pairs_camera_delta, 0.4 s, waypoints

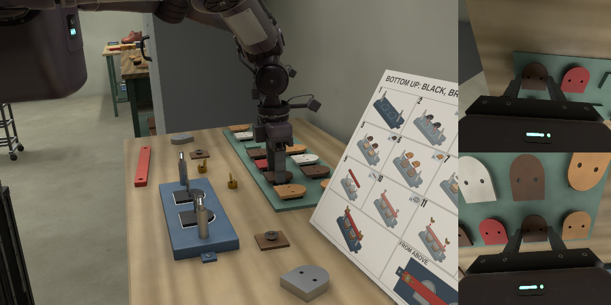R 104 44 1016, 7 95 31, 19 30 -94, 53. L 116 -95 1434, 7 95 31, 18 30 -94, 53. Base. Camera 398, -7 -95 -31

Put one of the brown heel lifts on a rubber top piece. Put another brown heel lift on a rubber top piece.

R: position x=-17 y=-53 z=-105 rotation rx=-0.2 ry=-0.6 rz=+0.1 grip=-10 | L: position x=-42 y=-50 z=-111 rotation rx=-0.1 ry=-0.5 rz=-0.1 grip=-10 | base forward=+0 left=+0 turn_left=+0.0
